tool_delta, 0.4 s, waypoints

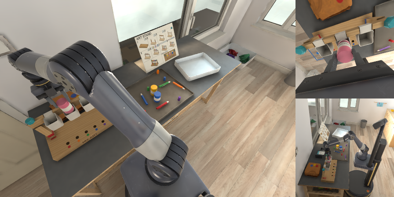R -412 505 354, 9 99 -11, 78 0 63, 47. Base. Camera 784, 0 80 60, 100 0 0

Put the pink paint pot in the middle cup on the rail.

R505501534500500500494 B500500500
